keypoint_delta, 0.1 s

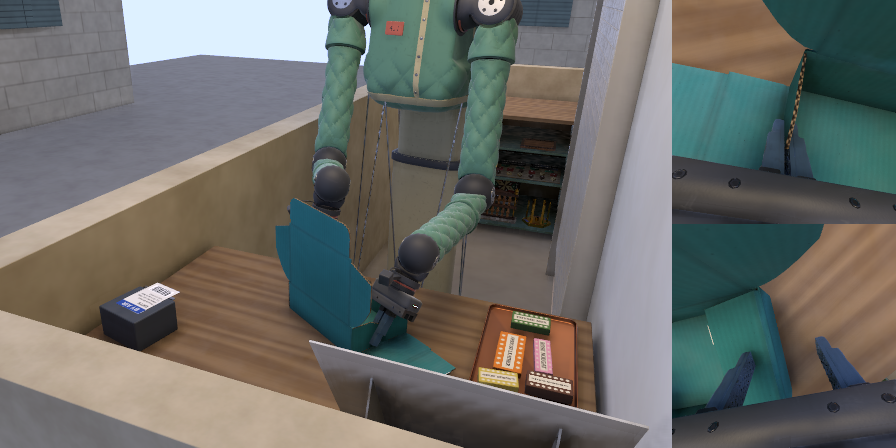R -44 619 1205, -21 97 -16, -59 0 81, 70. L 94 685 992, -45 82 -34, -60 0 80, 2. Base. Camera 709, 1 39 92, 100 -2 0

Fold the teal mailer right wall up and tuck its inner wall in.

R508505489503500497497500505 L500517502500500496495500503 B500500500
